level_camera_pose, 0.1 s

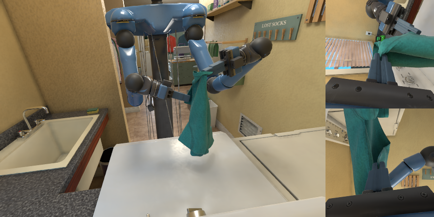R 83 222 595, 93 36 1, -7 16 98, 3. L 154 112 551, -93 29 -24, 28 96 8, 4. Base. Camera 1478, -3 40 91, 100 7 0
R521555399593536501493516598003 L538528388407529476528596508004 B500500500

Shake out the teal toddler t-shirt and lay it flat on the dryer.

R519554398592540493496526596003 L538528388411531466528595512000
